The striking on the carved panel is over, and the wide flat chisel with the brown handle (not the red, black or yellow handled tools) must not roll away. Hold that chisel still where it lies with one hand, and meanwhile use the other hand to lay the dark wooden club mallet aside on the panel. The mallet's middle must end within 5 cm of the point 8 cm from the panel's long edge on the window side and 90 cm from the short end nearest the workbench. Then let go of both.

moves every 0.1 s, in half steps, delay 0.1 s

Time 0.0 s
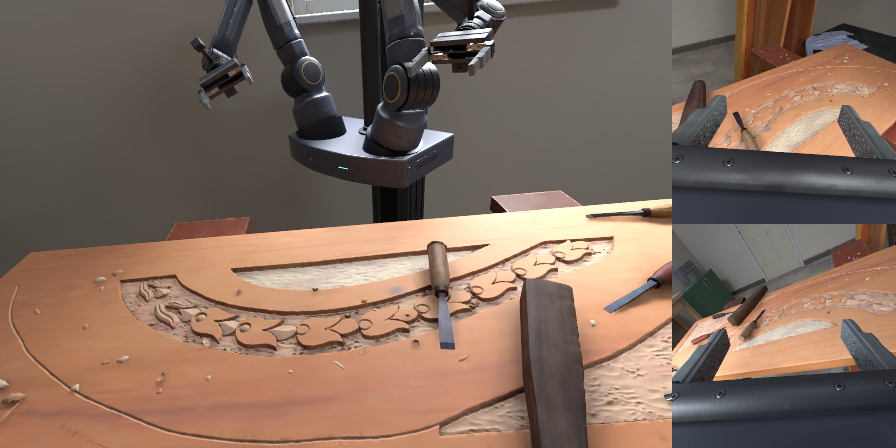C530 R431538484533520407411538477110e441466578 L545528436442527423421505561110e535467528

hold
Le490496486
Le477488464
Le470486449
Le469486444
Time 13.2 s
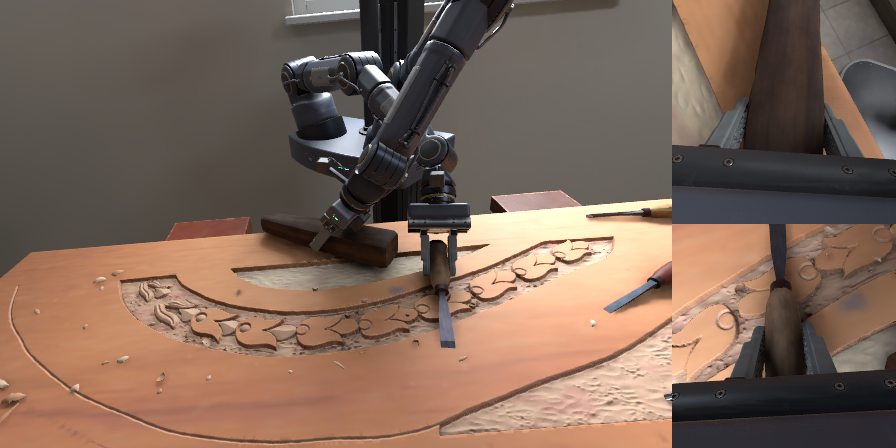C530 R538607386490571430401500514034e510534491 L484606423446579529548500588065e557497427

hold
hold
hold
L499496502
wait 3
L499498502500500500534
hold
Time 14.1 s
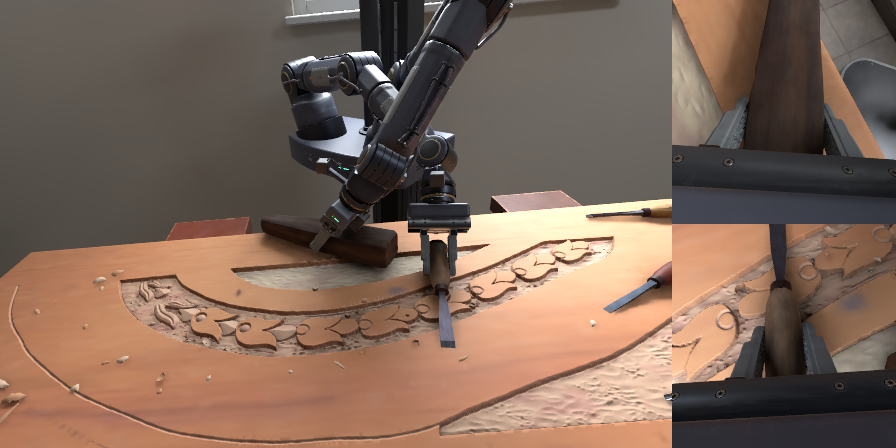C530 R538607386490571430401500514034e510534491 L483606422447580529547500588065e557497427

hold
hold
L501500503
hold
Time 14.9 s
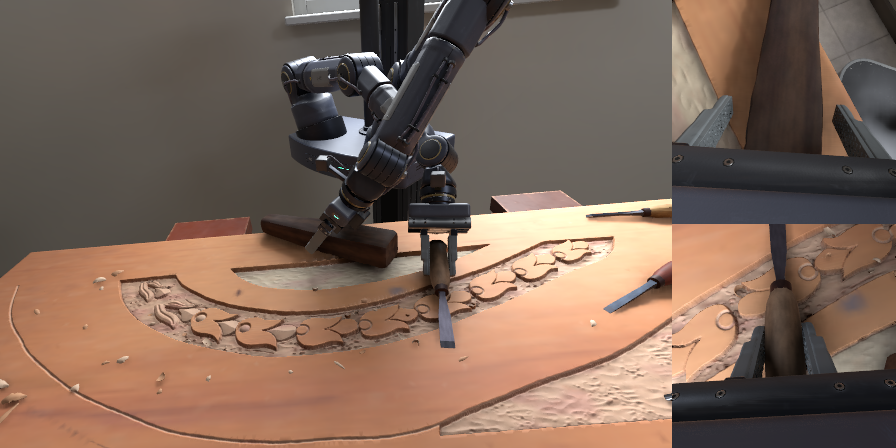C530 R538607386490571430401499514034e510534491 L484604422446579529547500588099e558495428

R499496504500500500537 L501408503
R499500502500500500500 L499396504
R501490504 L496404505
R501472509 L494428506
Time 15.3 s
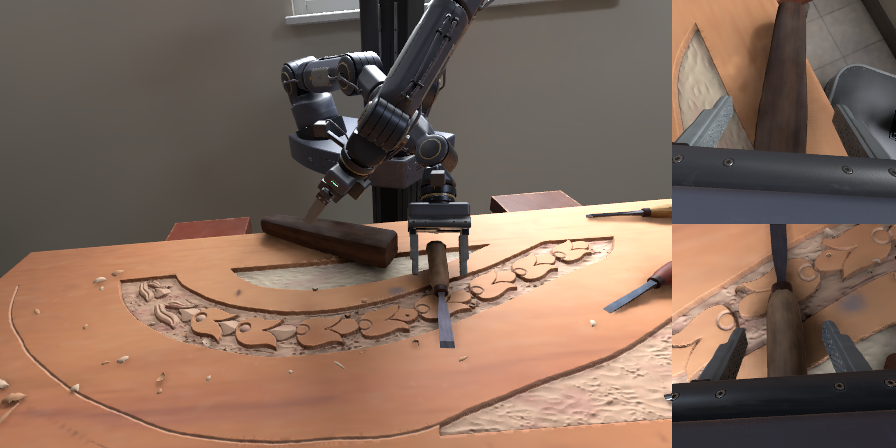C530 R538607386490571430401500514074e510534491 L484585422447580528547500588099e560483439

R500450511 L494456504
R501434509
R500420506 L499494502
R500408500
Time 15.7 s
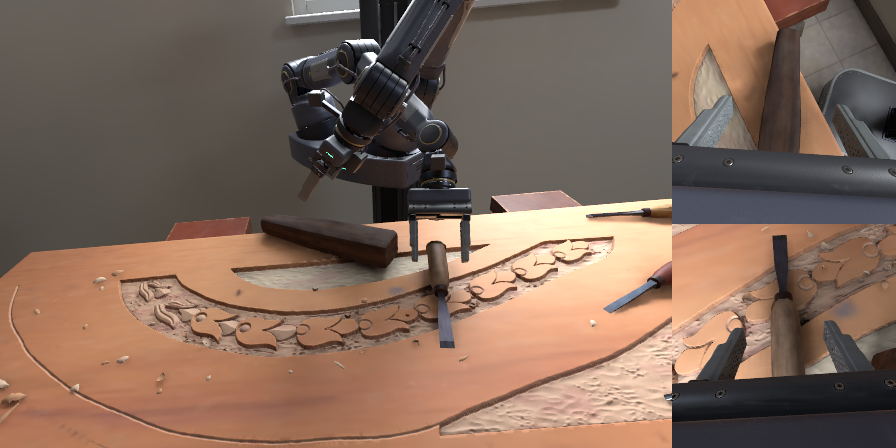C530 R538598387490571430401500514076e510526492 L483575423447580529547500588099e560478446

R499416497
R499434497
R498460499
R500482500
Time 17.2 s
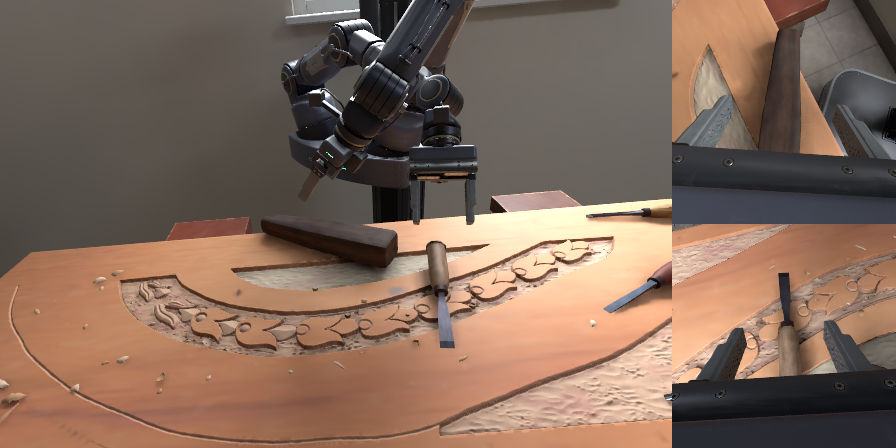C530 R538580386490571430401500514076e507517493 L483575422447580529547500588099e560478446

hold
hold
hold
hold
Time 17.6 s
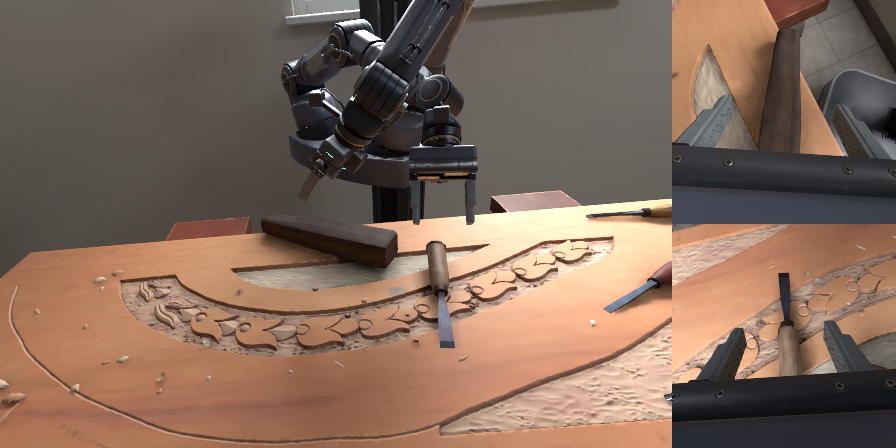C530 R538580386490571430401500514076e507517493 L483575422447580529547500588099e560478446

done
